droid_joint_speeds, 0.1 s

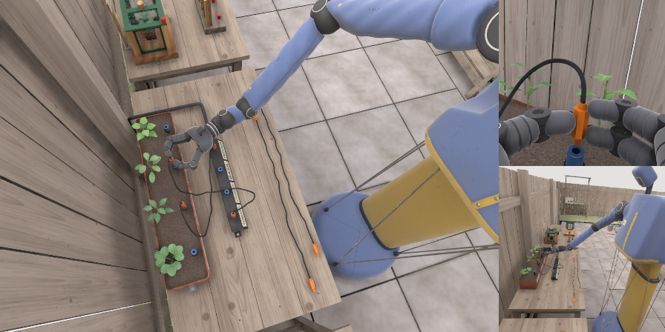R joints 17 57 -53 83 29 14 148, 869 -491 176, 94 34 0, 34 -94 6, 9, tips 0 -18 157, 15 15 160, -15 14 160. Torso joints 934. Base. Camera 813 -18 1170, -19 -33 -93, -92 39 5

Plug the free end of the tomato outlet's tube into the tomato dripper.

[-0.01, -0.03, 0.00, -0.04, 0.00, 0.03, 0.00, 1.00, 0.000, 0.000, 0.000, 0.000, 0.000, 0.000, 0.000, 0.000, 0.000, 0.000, 0.000, 0.000, 0.00]
